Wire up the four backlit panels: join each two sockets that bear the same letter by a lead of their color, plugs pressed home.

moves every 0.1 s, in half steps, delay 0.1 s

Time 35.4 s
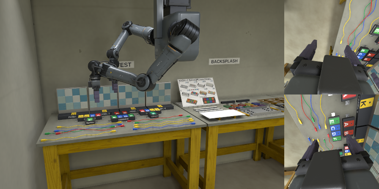C512 R446588671500600500475500597094e475462710 L428584579500600500475500597094e506550542

hold
R500494500 L500494500
R500482500e500482500 L500482500e500482500
R500466500e500464500 L500466500e500464500
R498452499e502456501 L500454500e500456500
R500448500e506454502 L500450500e498456499
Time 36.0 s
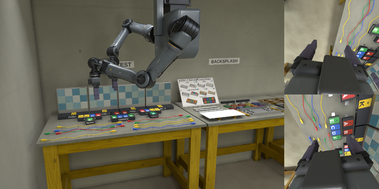C512 R446581671500600500475500597094e476456711 L428577579500600500475500597094e505544542

R500454500e502456501 L500454500e498458499
R500462500e498460499 L500460500e500460500
R502472501e493466497 L500470500e504462502
R500486500e493480497 L500486500e504476502
Re496494498
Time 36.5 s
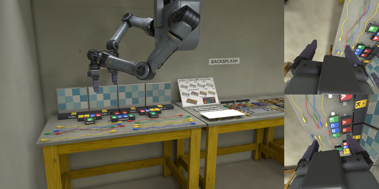C512 R446571670500600500475500597094e475446710 L428567579500600500475500597094e506534542

hold
hold
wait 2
B500500497
B501499491
B501499484
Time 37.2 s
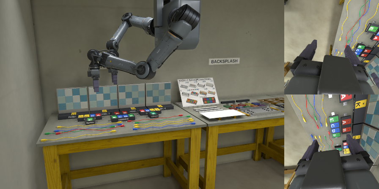C512 R446572671500600500475500597094e477446711 L428567580500600500475500597094e505534543

B502499478
B502498472
B502497465
R501500503 B503497459
B504497453
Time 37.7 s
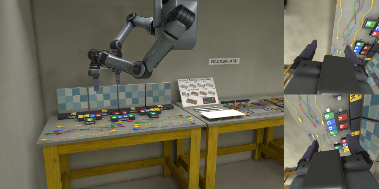C512 R453572681500600500484500599094e486446718 L427567592500600500484500599094e500534547

B504496448
B504496443
B504496439
B504495434
B505495430
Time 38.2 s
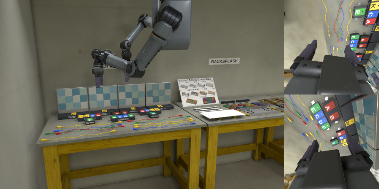C512 R475572703500600500508500600094e519446733 L428567622500600500508500600094e488534564

B505495427
B505494424
B506494421
B506494420
B506494419
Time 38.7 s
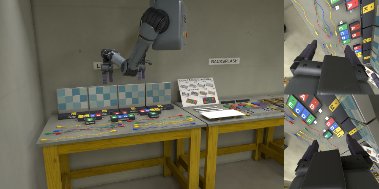C512 R504572722500600500533500594094e551446738 L438567656500600500533500594094e481534582

B505494418
B505494417
B506494418
B506494419
B506494420
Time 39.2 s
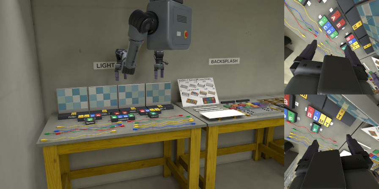C512 R545572733500600500561500579094e594446734 L461567691500600500561500579094e479534607

B505494422
B505495425
L500500500 B505495428
B505495431
B505495435
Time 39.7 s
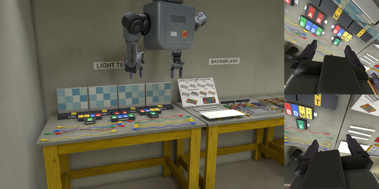C512 R584572731500600500582500558094e631446717 L492567716500600500582500557094e484534630

B504496439
B504496444
B504496450
B503497455
B502497461
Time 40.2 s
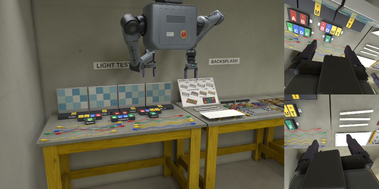C512 R615572721500600500593500536094e659446694 L522567729500600500593500536094e494534649

B502498467
B502498473
B502499479
B501499486
B501499493
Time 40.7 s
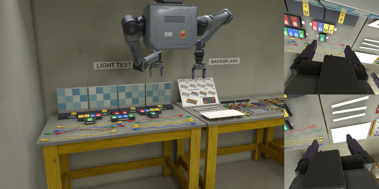C512 R627572714500600500597500525094e667446684 L536567732500600500597500525094e499534654

hold
hold
hold
hold
hold
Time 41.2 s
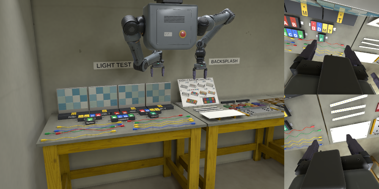C512 R628572714500600500597500525094e668446684 L537567732500600500597500525094e499534655

R504506495499498502460 L499504497503502499460
R508512486501496503460 L495510496510504497460
R513522473502494505460 L489516489518508492460
R513534462503490510460 L485518483526512489500
R512548449504486512460 L482516471535514488460
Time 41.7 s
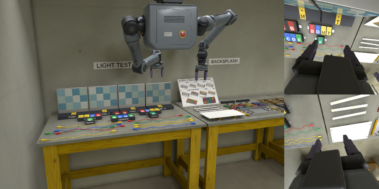C512 R631577708495600501595504530060e673451678 L535570730506599513598492518074e495540646

R507556436506482511462e534538454 L481506462541516489460
R497562429509478510500e526536463 L484492450542518491462
R488564430510476508500e522548468 L492480445544520494500
R480566433511470500500 L508482438538524498500
R477566441515466491500 L525492434528528501500
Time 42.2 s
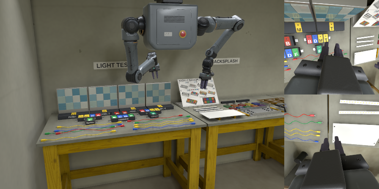C512 R629594690487599506586508551022e681466666 L532568716518586547598483494022e485552616

R483560458514464482500e525636387 L531520439514530508500
R488554476511462474500e503636398 L532552444499528517500
R488550497510462470500e483620430 L517578453489526526500
R497548503509464467500e473600456 L499598456483524532500
R500544506505466467500 L479610457481522535500
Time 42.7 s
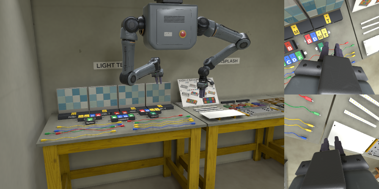C512 R626609684507598516562483577022e681499643 L538584701514590541595500468022e476552610

R501542509503470467500 L460610460480520539500
R498542510500474468500 L445604460477518540500
R496544505496474468500 L437598459476518542500
R493546501493476469500 L432590455476518542500
R487548499493478469500 L429584451475520540500
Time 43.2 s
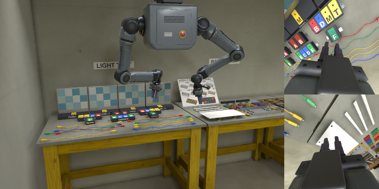C512 R625622685532593519532470590022e671519642 L523612689482596521582526449022e466550618

R482548492491478470500 L428578444472522536500
R476548486488478471500 L430570439470522535500
R472546480487478473500 L434562434469524533500
R466544477485478474500 L436558430466526529500
R461542473482480475500 L441552422465526527500
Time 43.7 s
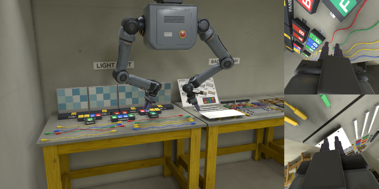C512 R618635681552583518504476597022e655533650 L504632671454589502557531424022e464549619

R456540471482480475500 L447546418464526524500
R454534470482478475500 L450540417463526522500
R453526472484478476500 L454534416462524519500
R458518476485482479500 L463528426465522516500
R465512481488486482500 L473520444471516512500
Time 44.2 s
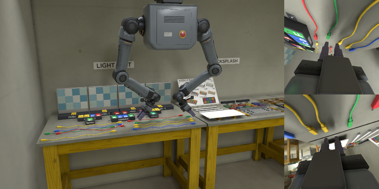C512 R606643674567572518481494598022e634545651 L491643649436575486532510406022e465550614

R478506491494490489500 L487510469484508507500
R493502497497496497500 L496502490
hold
R498502499500500500500 L499500497498502499500
R491502496499498497500 L494502489495504502500
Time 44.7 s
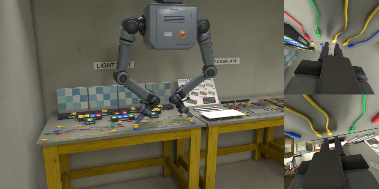C512 R603644672570569518476498597022e629547651 L489644645433572483528504404022e465551613

R491502496497498497500 L493504486494504504500
hold
R500500500
hold
hold
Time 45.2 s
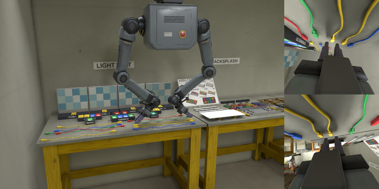C512 R602644672571568518475500597022e627548651 L488644643432571483525501403022e465551612

R500502500 L498502499
R500504500 L498504499
R498510499 L496510498498500499500
R498514499 L498514499
R498516499 L498516499
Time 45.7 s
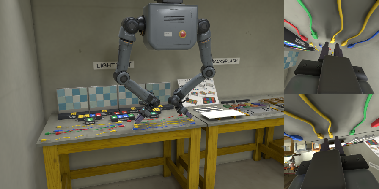C512 R601646672571568518475500597022e625548652 L487646643432571482525500403022e466551612

R500514500 L500516500
R500512500 L500512500
R500508500 L500506500
L500502500
hold
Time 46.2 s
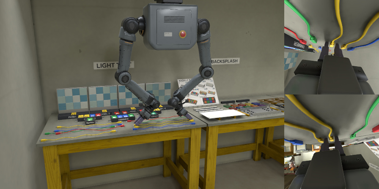C512 R601649672571568518475500597022e623548653 L487649642432571482525500403022e468551613

R500500500500498500478 L502500501500500500478
L500500500
R500500500500500500500
hold
hold
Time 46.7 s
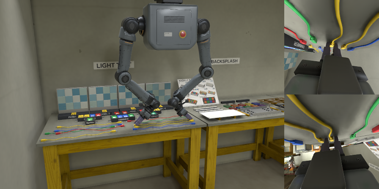C512 R601649672571568519475500597012e623548653 L487649642432571482525500403012e468551613

hold
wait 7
R497494503498504504500 L505494504502498496500e499500502
R492486510497506507500 L509486510503494493500e493500497
R485474520497512514500 L518474520504492484500e484498487
R474462531497518523500 L522462535507488479500e479498476
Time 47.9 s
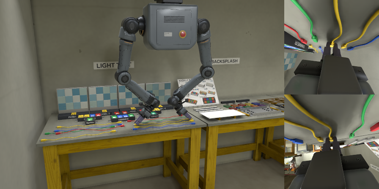C512 R600648673569571516477500597012e625548652 L488648643434573481528500404012e468551612

R462448549498522532500 L533450550511484472500e486500466
R454440563498526536500 L538440565514480465500e502504460
R452438575501530539500 L548428583519476458500
R445440581505532541500 L542434587522478463500
R447444586507530540500 L549446585523478466500
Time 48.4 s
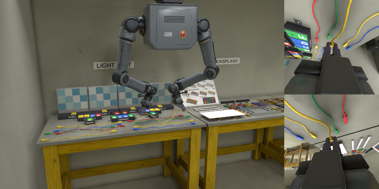C512 R588632689542591500503499600012e626550638 L499632661464592483545501411012e468552603

R446450590510530539500 L548448589523478466500
R444454594512532539500 L547454591524478467500
R442460593512532539500 L549460591526478468500
R442468593514532538500 L547468591526478468500
R442474593517532537500 L544472592528478468500
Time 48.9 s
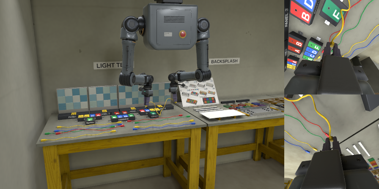C512 R573620712509600500531497595012e610553636 L511620683494600500562503422012e478553602

R446480590518530535500 L545480590528478468500
R445488586520530536500 L543488585529478471500
R449496583522532537500 L540496581531478472500
R451504577524532536500 L538506576531478472500
R454514570528532533500 L536516569533478472500
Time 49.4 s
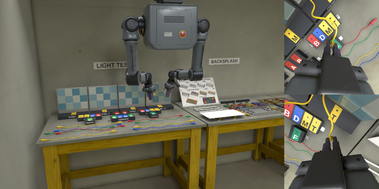C512 R558615736476595519559498581012e600553643 L522615708520594528578502438012e487553606

R459526563528530531500 L535526562534478475500
R463538554527528528500 L530538553533480479500
R467548549527526524500 L525548549531482482500
R474556537520520515500 L519556538522486488500
R483558525512512507500 L515558526513492495500
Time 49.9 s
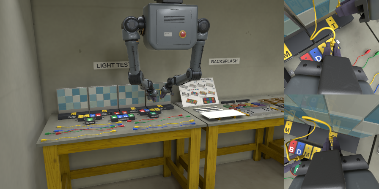C512 R546625754460576552580501560012e596552647 L532625726530573561590499456012e493552612

R489548515 L508546516
R495532507 L504530506
L502516501500500500500
R501504498
hold
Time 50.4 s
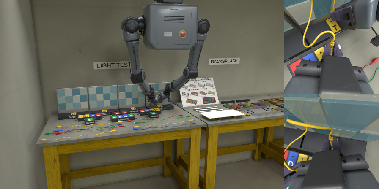C512 R544634757461573556582500557012e594550652 L533634729530570564591500458012e494551618

hold
hold
R500508500 L500508500
R499514502 L501514498
R499514502 L501514498
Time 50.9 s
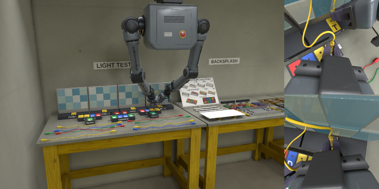C512 R544635757461573556582500557012e594550653 L533635729530570565591500458012e494551618

R500512500 L500514500
R500512500 L500512500
R500510500 L500510500
R501510498 L499512497499500502500
R502516496499500497500 L499514497497500501500
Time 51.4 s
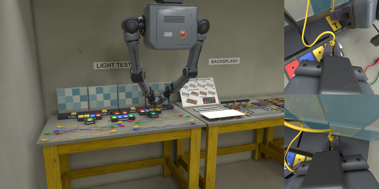C512 R544638758461573556582500557012e593550655 L534638729530570565591500458012e494551620

R503522493497500497500 L498520495
R504530491 L495524491495500502500
R505538489494500498500 L496530490
R505544487492502494500 L495536487494500504500
R508544486
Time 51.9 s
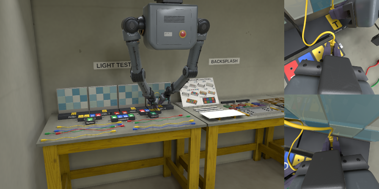C512 R543640758460572557582500557013e593549657 L534640729530570565591500458012e495550622

R507526488
R506520490493500497500 L495520491
R506512492494500498500 L496514494495500502500
R504504495497500497500 L497506497
R501498498498502499500 L498498499497498501500
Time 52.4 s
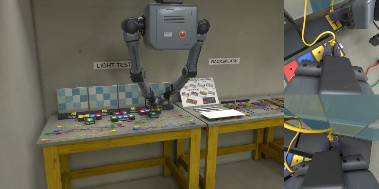C512 R543640758460572556582500558012e593549657 L534640729530570564590500457012e494551622

R503496499
L498498499500500500500
hold
hold
R500500500 L500500500
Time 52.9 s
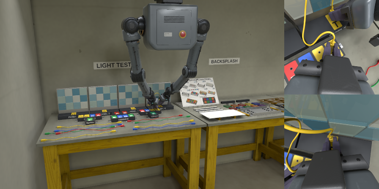C512 R543640758461573556582500557012e592549657 L534640729530570564591500458012e495550622

hold
hold
hold
R501500498500500500510 L501500498500500500510
hold
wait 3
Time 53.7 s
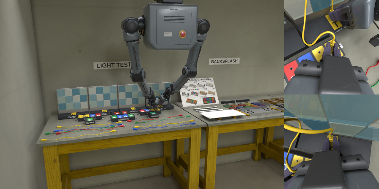C512 R543640758461573556582500557013e592549657 L534640729530570564591500458022e495550622

hold
R503496499 L498498499
R505488493 L494488493
R511478483497498497500 L489478480495500502500
R520468467490496494500 L483468467490502504500
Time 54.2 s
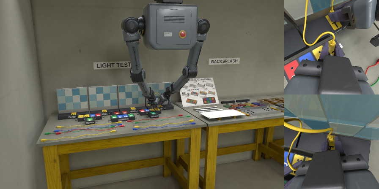C512 R544638756461573556582500557022e594550653 L533638728530571564591500458022e494551618

R528462458483492489500 L479464457482506508500
R533466451475484481500 L474468448472514510500
R537472446471476477500 L470472442465520512500
R541480441469470476500 L465480438461526512500
R544488434469466474500 L464488431461528512500
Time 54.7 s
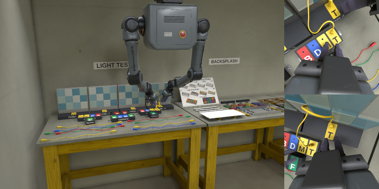C512 R552630745467586538575500566022e601552645 L527630716529584545586497450022e489553609

R547494428471466471500 L461494428461528512500
R549500423472466469500 L459500420462528514500
R551506417474466468500 L458504418463528517500
R553510414478466465500 L458510413464526520500
R554514410480466464500 L459512410468524526500
